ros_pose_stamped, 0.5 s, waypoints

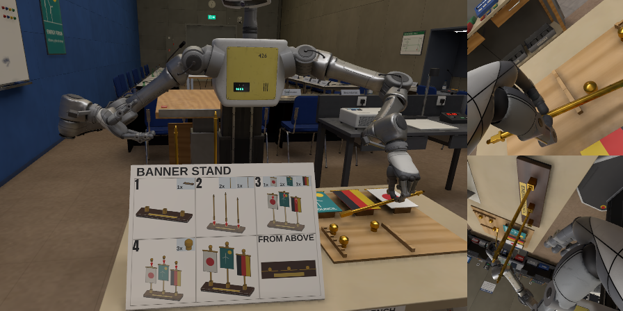R 407 -427 293, 23 91 33, -10 36 -93, 104, tips 9 -10 133, 25 112 135, 7 113 135, -11 113 131. L 672 345 87, 1 -1 -100, -100 4 -1, 0, tips 18 -43 122, 19 -61 122, 7 -48 68, -11 -46 61. Base. Camera 1481 -293 509, -94 15 -31, 15 99 2
right_pose: {position: {x: 0.4067, y: -0.4268, z: 0.2931}, orientation: {x: -0.564, y: 0.125, z: -0.023, w: 0.816}}
right_gripper: {position: 0.1037}
right_thumb: {thumb_x: 0.0088, thumb_y: -0.0100, thumb_z: 0.1331}
right_index: {index_x: 0.0249, index_y: 0.1123, index_z: 0.1349}
right_middle: {middle_x: 0.0065, middle_y: 0.1127, middle_z: 0.1353}
right_ring: {ring_x: -0.0114, ring_y: 0.1131, ring_z: 0.1313}
left_pose: {position: {x: 0.6721, y: 0.3448, z: 0.0865}, orientation: {x: 0.694, y: -0.720, z: 0.005, w: 0.001}}
left_gripper: {position: 0.0000}
left_thumb: {thumb_x: 0.0185, thumb_y: -0.0430, thumb_z: 0.1219}
left_index: {index_x: 0.0192, index_y: -0.0607, index_z: 0.1225}
left_middle: {middle_x: 0.0068, middle_y: -0.0483, middle_z: 0.0682}
left_ring: {ring_x: -0.0107, ring_y: -0.0462, ring_z: 0.0606}
base: {forward: 0.0000, left: 0.0000, turn_left: 0.000}

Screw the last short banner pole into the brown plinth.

right_pose: {position: {x: 0.4067, y: -0.4268, z: 0.2933}, orientation: {x: -0.563, y: 0.125, z: -0.023, w: 0.816}}
left_pose: {position: {x: 0.6712, y: 0.3291, z: 0.1047}, orientation: {x: 0.663, y: -0.748, z: 0.028, w: -0.024}}
left_thumb: {thumb_x: 0.0205, thumb_y: -0.0659, thumb_z: 0.1103}
left_index: {index_x: 0.0240, index_y: -0.0400, index_z: 0.1097}
left_middle: {middle_x: 0.0068, middle_y: -0.0484, middle_z: 0.0681}
left_ring: {ring_x: -0.0107, ring_y: -0.0458, ring_z: 0.0605}
base: {forward: 0.0001, left: 0.0000, turn_left: 0.000}
